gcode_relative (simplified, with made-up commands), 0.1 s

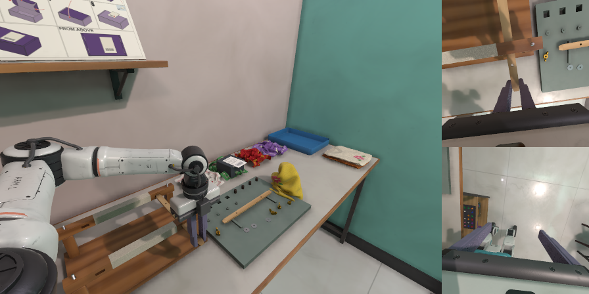R 416 -145 416, 0 0 -100, 0 -100 0, 128. L 371 442 124, 0 0 -100, 100 -2 0, 19. Base. Head 49 24. Camera 131 69 616, 60 69 -41, 75 -66 0

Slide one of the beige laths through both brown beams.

T2 G91 G1 X0.3 Y2.1 Z0.0 A0.0 B0.0 C0.0 S0.5
